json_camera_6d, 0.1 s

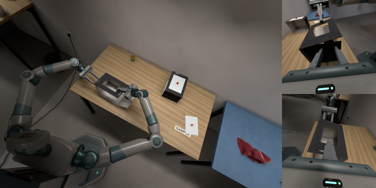R -188 -43 1144, -77 -18 62, 51 -75 42, 0. L -390 -103 1217, 71 64 27, -51 75 -42, 50. Base. Camera 1214, 11 -43 -90
{"right": {"position": [-0.188, -0.043, 1.144], "rotation": [-0.388, -0.635, -0.667, 0.509, -0.752, 0.420], "gripper": 0.000}, "left": {"position": [-0.390, -0.103, 1.217], "rotation": [0.476, -0.163, -0.864, -0.512, 0.747, -0.423], "gripper": 0.050}, "base": [0.000, 0.000, 0.000]}

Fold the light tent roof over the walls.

{"right": {"position": [-0.189, -0.041, 1.148], "rotation": [-0.390, -0.635, -0.666, 0.509, -0.752, 0.419], "gripper": 0.000}, "left": {"position": [-0.390, -0.103, 1.217], "rotation": [0.476, -0.163, -0.864, -0.513, 0.747, -0.424], "gripper": 0.050}, "base": [0.000, 0.000, 0.000]}
